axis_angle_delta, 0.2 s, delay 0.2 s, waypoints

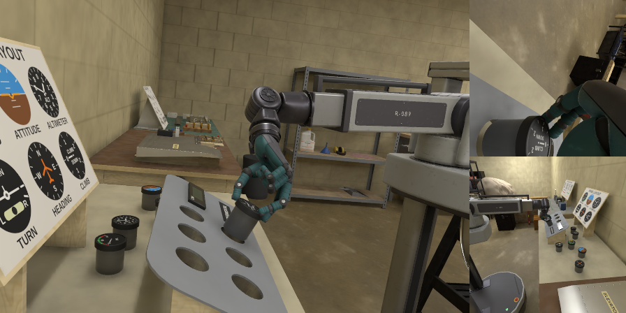R 652 22 162, 72 25 -64, -56 76 -34, 48, tips 15 15 122, 25 82 123, 6 73 122, -7 29 64, -17 31 57. Base. Camera 1009 572 368, -48 -86 -18, -88 47 11

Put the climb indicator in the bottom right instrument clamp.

position: 0.4 -0.2 -0.9; rotation: -0.25 0.26 -0.93 0.8; gripper: 3.3; thumb: 0.3 2.9 -0.8; index: -0.3 -2.2 -0.3; middle: 0.0 -0.9 -0.2; ring: 0.0 0.0 -0.1; little: 0.0 -0.1 0.2
base: 0.0 0.0 0.0
